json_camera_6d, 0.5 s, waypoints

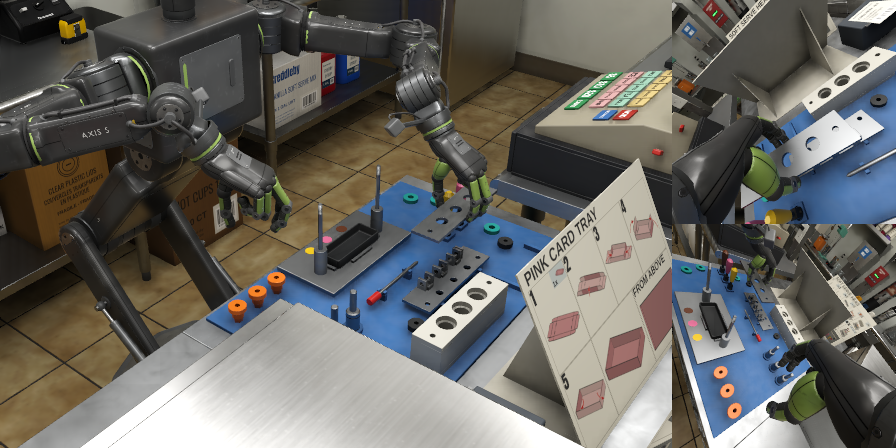R -130 -5 1269, -1 83 55, 100 3 -4, 55, tips 15 12 125, 24 82 125, 6 82 125, -10 40 66, -21 39 60. L 219 -29 1467, 0 84 54, -79 -33 51, 50, tips 15 -14 124, 23 -78 125, 6 -78 125, -10 -42 56, -22 -42 51. Base. Camera 908, 0 -84 -55
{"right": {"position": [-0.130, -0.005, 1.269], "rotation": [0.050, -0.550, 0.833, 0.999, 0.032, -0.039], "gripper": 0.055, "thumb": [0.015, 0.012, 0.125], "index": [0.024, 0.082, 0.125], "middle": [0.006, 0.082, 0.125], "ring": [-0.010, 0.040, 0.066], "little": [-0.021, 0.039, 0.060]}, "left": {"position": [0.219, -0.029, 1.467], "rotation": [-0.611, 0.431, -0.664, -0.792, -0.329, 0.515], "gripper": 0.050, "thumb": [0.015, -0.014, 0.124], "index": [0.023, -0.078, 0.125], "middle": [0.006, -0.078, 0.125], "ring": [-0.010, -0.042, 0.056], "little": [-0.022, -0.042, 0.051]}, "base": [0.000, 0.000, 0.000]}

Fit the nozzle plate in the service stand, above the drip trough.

{"right": {"position": [-0.131, -0.006, 1.268], "rotation": [0.050, -0.549, 0.834, 0.999, 0.031, -0.039], "gripper": 0.055, "thumb": [0.015, 0.011, 0.125], "index": [0.024, 0.081, 0.125], "middle": [0.006, 0.083, 0.126], "ring": [-0.010, 0.040, 0.066], "little": [-0.021, 0.039, 0.060]}, "left": {"position": [0.030, -0.095, 1.450], "rotation": [-0.611, 0.430, -0.664, -0.791, -0.336, 0.511], "gripper": 0.035, "thumb": [0.018, -0.051, 0.114], "index": [0.022, -0.058, 0.121], "middle": [0.006, -0.059, 0.119], "ring": [-0.011, -0.042, 0.056], "little": [-0.022, -0.041, 0.051]}, "base": [0.000, 0.000, 0.000]}
